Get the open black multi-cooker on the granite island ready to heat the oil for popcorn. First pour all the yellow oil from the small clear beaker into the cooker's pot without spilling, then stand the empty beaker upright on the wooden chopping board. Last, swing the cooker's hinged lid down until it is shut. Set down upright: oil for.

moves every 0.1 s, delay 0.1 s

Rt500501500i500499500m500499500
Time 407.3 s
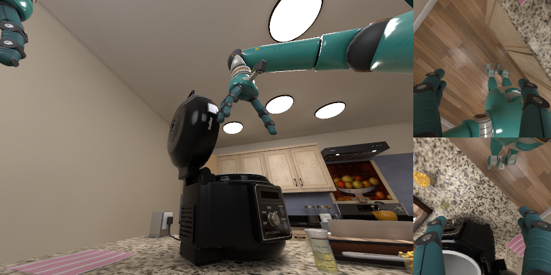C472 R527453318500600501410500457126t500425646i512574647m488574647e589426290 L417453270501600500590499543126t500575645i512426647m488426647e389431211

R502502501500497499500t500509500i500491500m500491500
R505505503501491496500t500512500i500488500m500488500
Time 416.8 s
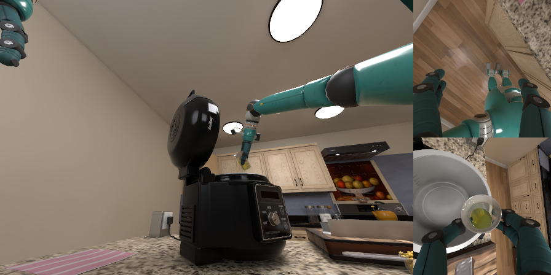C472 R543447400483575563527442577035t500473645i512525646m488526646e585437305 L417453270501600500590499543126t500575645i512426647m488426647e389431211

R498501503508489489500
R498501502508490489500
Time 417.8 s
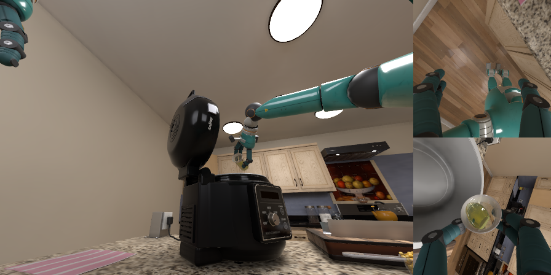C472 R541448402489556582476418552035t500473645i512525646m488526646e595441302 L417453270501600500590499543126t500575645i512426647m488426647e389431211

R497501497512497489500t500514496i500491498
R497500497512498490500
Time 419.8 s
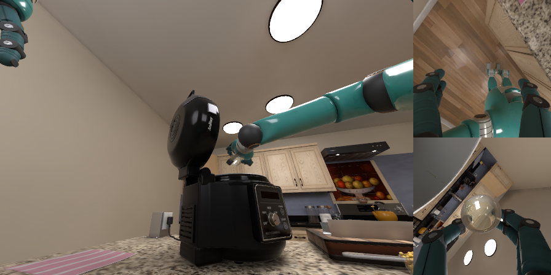C472 R537445396506491599428431498035t500473645i512525646m488526646e599443302 L417453270501600500590499543126t500575645i512426647m488426647e389431211

hold
hold
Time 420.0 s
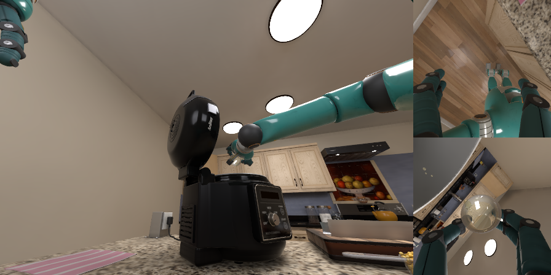C472 R537445396506491599428431498035t500473645i512525646m488526646e599443302 L417453270501600500590499543126t500575645i512426647m488426647e389431211

hold
hold
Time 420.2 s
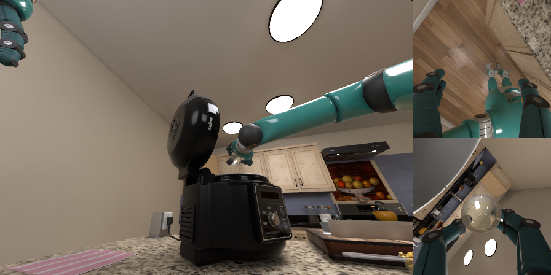C472 R537445396506491599428431498035t500473645i512525646m488526646e599443302 L417453270501600500590499543126t500575645i512426647m488426647e389431211

hold
hold
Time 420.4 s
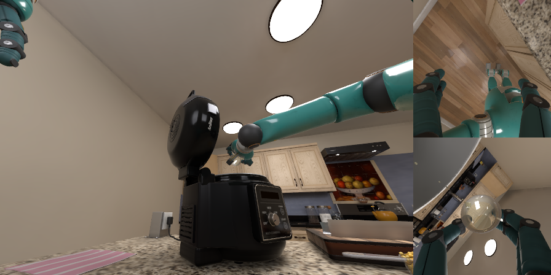C472 R537445396506491599428431498035t500473645i512525646m488526646e599443302 L417453270501600500590499543126t500575645i512426647m488426647e389431211

hold
R501499502495500504500
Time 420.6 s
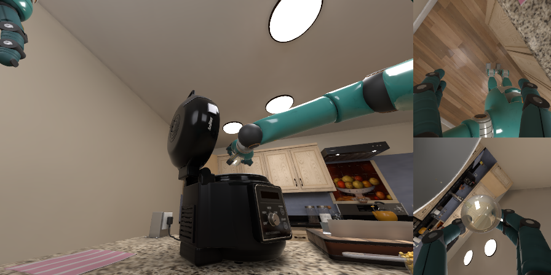C472 R537445396506491599428431498035t500473645i512525646m488526646e599443302 L417453270501600500590499543126t500575645i512426647m488426647e389431211

R503497504489500509500
R506495506482500516500
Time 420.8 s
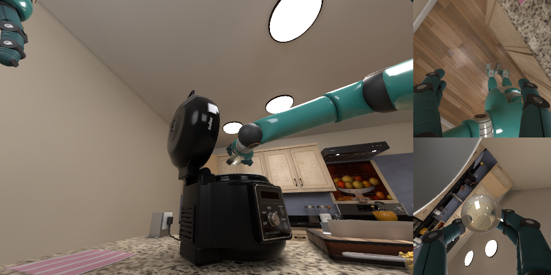C472 R537445397506494600430429500035t500473645i512525646m488526646e599443302 L417453270501600500590499543126t500575645i512426647m488426647e389431211

R508495507475500522500e501498497
R511494507473501527500
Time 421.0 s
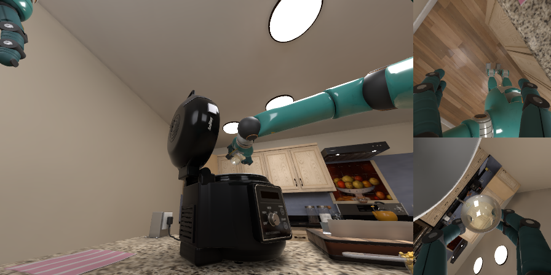C472 R539445398506507600438422510035t500473645i512525646m488526646e599442301 L417453270501600500590499543126t500575645i512426647m488426647e389431211

R514495508474503529500
R517494507476506531500
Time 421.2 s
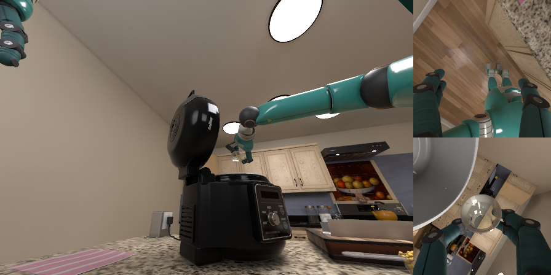C472 R541444400503528596454415526035t500473645i512525646m488526646e599442301 L417453270501600500590499543126t500575645i512426647m488426647e389431211

R520495505477509531500
R523496504480513531500
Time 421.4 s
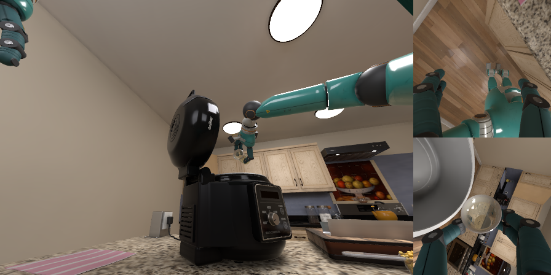C472 R544443401498545589476413543035t500473645i512525646m488526646e597440301 L417453270501600500590499543126t500575645i512426647m488426647e389431211

R527496504482516531500
R530496503485519531500e496502504
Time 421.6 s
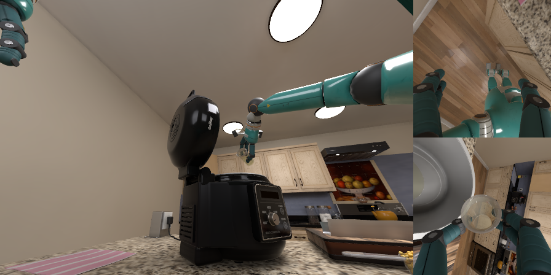C472 R549442402494558582500418558035t500473645i512525646m488526646e595439301 L417453270501600500590499543126t500575645i512426647m488426647e389431211

R533498501486522530500e499503504
R539502501487524529500e503504502
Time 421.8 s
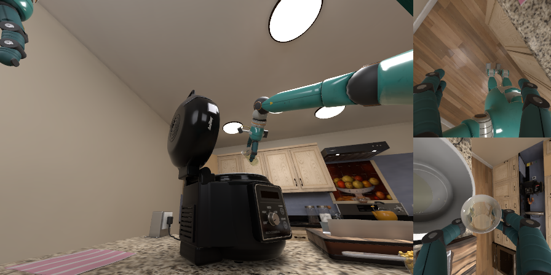C472 R555441402490565575527429565035t500473645i512525646m488526646e594440302 L417453270501600500590499543126t500575645i512426647m488426647e389431211

R544506502489525528500e508506500
R552515502491526527500
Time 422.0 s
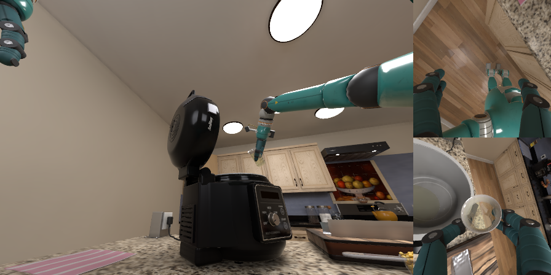C472 R563442402488570570552444564035t500473645i512525646m488526646e595441302 L417453270501600500590499543126t500575645i512426647m488426647e389431211

R557521503493525525500
R560528504495522520500
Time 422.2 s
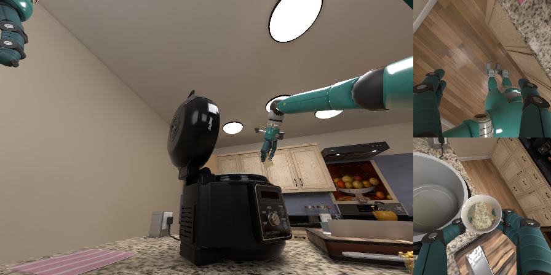C472 R574445403486572568574462556035t500473645i512525646m488526646e598443302 L417453270501600500590499543126t500575645i512426647m488426647e389431211

R558532504498519516500
R555536503500517512500
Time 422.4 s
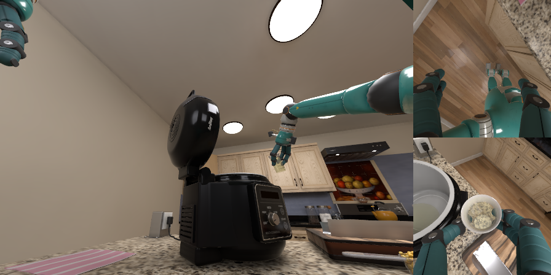C472 R587451403486573567587477543035t500473645i512525646m488526646e604447301 L417453270501600500590499543126t500575645i512426647m488426647e389431211

R552538503500514509500
R547540503500512507500
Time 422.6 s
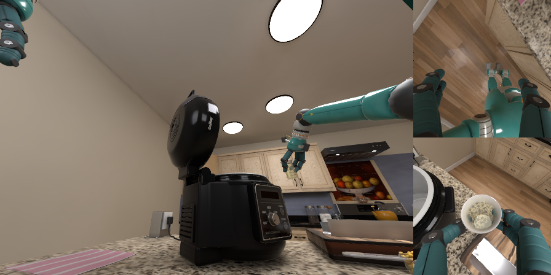C472 R599458404487571569594487531035t500473645i512525646m488526646e612453299 L417453270501600500590499543126t500575645i512426647m488426647e389431211

R543542503501511506500
R538544503501509505500
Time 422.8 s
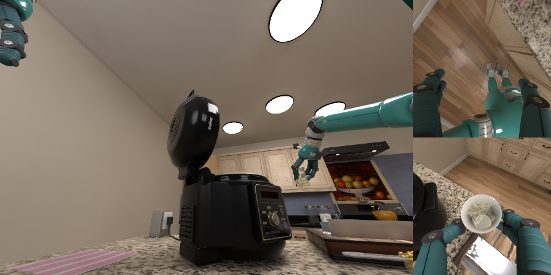C472 R610467405489571570597492523035t500473645i512525646m488526646e617458297 L417453270501600500590499543126t500575645i512426647m488426647e389431211

R533545502500507504500
R527545502500505503500
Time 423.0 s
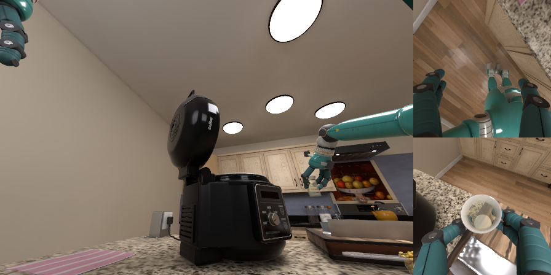C472 R618477406492570571599496516035t500473645i512525646m488526646e621463295 L417453270501600500590499543126t500575645i512426647m488426647e389431211

R522545501501503502500e511512491
R518543500501502501500
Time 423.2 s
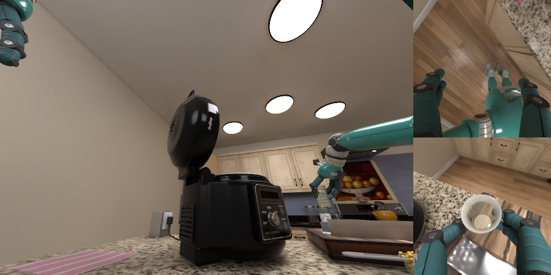C472 R624486406493570571599498512035t500473645i512525646m488526646e624467293 L417453270501600500590499543126t500575645i512426647m488426647e389431211

R514538500500501501500
R508529501
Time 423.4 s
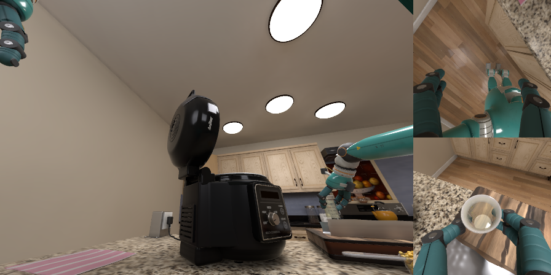C472 R628496406493569572600499510035t500473645i512525646m488526646e626469291 L417453270501600500590499543126t500575645i512426647m488426647e389431211

R504518501
R501508500
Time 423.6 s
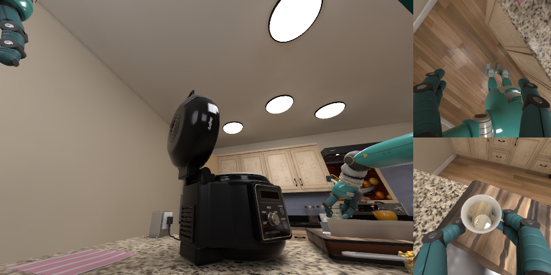C472 R630503407493570572600500510035t500473645i512525646m488526646e626470291 L417453270501600500590499543126t500575645i512426647m488426647e389431211

hold
hold
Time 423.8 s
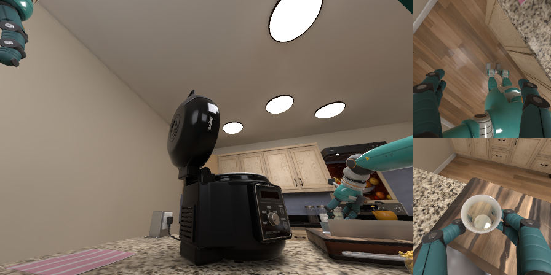C472 R631505407493569572600500510035t500473645i512525646m488526646e627470291 L417453270501600500590499543126t500575645i512426647m488426647e389431211

R500500500
hold
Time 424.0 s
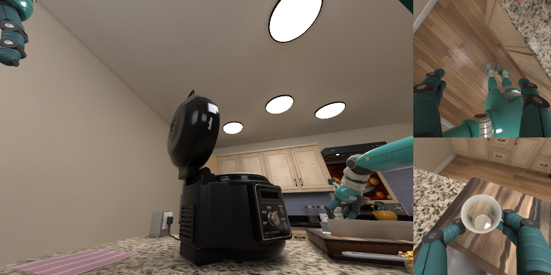C472 R631505407493569572600500510035t500473645i512525646m488526646e627470291 L417453270501600500590499543126t500575645i512426647m488426647e389431211

hold
hold
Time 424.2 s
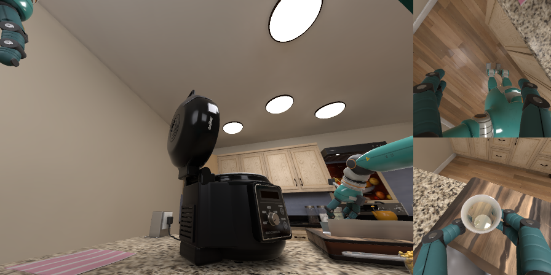C472 R631505407493570572600500510035t500473645i512525646m488526646e627470291 L417453270501600500590499543126t500575645i512426647m488426647e389431211

R500500500
R500502500
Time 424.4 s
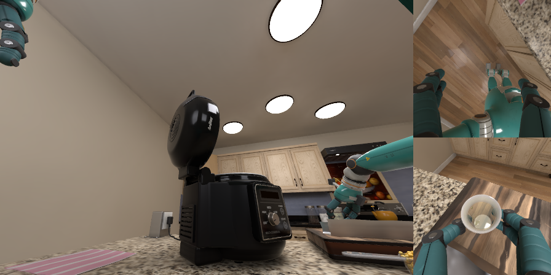C472 R631505407493570572600500510035t500473645i512525646m488526646e627470291 L417453270501600500590499543126t500575645i512426647m488426647e389431211

R500504500
R500505500
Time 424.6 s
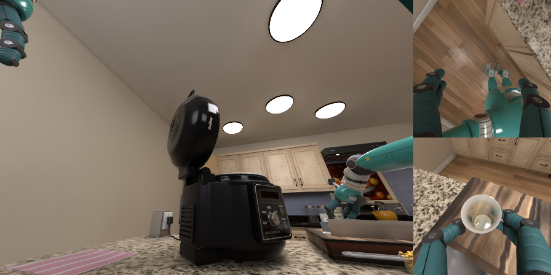C472 R631505407493569572600500510035t500473645i512525646m488526646e627470291 L417453270501600500590499543126t500575645i512426647m488426647e389431211

R500505499
R500500500
